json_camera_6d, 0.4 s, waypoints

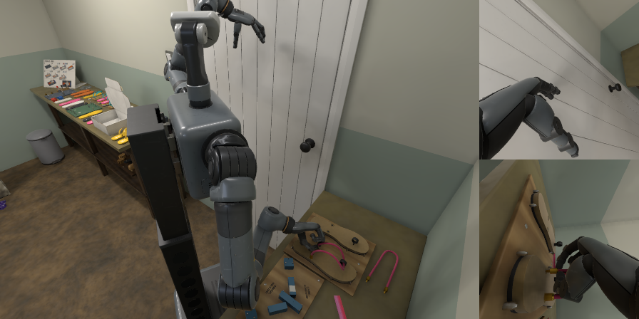R 301 332 907, 52 85 -11, 85 -50 15, 0, tips 16 37 107, 25 54 109, 6 45 63, -14 43 57. L 39 -495 1018, 22 61 76, -98 16 15, 96, tips 17 13 122, 29 -106 123, 6 -107 125, -18 -107 121. Base. Camera 848, -3 -81 -58
{"right": {"position": [0.301, 0.332, 0.907], "rotation": [-0.072, 0.171, 0.983, 0.853, -0.500, 0.150], "gripper": 0.000, "thumb": [0.016, 0.037, 0.107], "index": [0.025, 0.054, 0.109], "middle": [0.006, 0.045, 0.063], "ring": [-0.014, 0.043, 0.057]}, "left": {"position": [0.039, -0.495, 1.018], "rotation": [0.037, 0.777, -0.629, -0.976, 0.164, 0.145], "gripper": 0.096, "thumb": [0.017, 0.013, 0.122], "index": [0.029, -0.106, 0.123], "middle": [0.006, -0.107, 0.125], "ring": [-0.018, -0.107, 0.121]}, "base": [0.000, 0.000, 0.000]}

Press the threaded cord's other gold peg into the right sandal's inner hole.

{"right": {"position": [0.299, 0.342, 0.913], "rotation": [-0.076, 0.171, 0.982, 0.853, -0.499, 0.153], "gripper": 0.000, "thumb": [0.018, 0.045, 0.104], "index": [0.024, 0.047, 0.105], "middle": [0.006, 0.045, 0.064], "ring": [-0.014, 0.043, 0.057]}, "left": {"position": [0.039, -0.495, 1.018], "rotation": [0.037, 0.777, -0.628, -0.976, 0.164, 0.146], "gripper": 0.096, "thumb": [0.017, 0.013, 0.122], "index": [0.029, -0.106, 0.123], "middle": [0.006, -0.107, 0.125], "ring": [-0.018, -0.107, 0.121]}, "base": [0.000, 0.000, 0.000]}
